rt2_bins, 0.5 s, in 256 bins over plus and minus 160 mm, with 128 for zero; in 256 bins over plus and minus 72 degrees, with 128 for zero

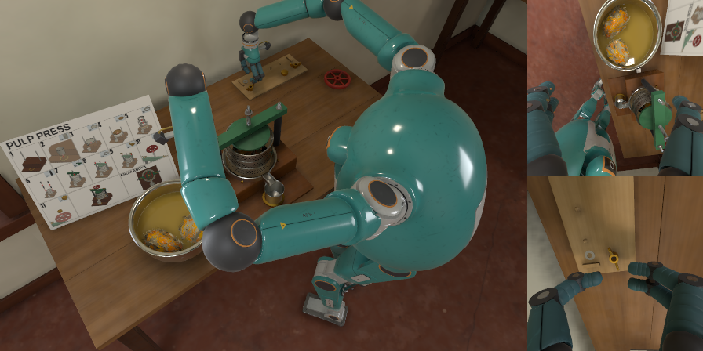R 593 -363 77, -1 1 -100, -84 55 1, 32, tips 0 -25 129, 12 24 130, -12 24 130. L 440 247 377, 0 0 -100, 71 -70 0, 126, tips 0 88 137, 12 -87 139, -12 -87 139. Base. Camera 108 682 1104, 21 -52 -83, -92 -40 2

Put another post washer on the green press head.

0 130 125 98 127 127 129 191 128 128 128 128 128 128 128 128 128 128 128 128 128 128 128 0 128 128 128 128 128 128 128 128 128 128 128 128
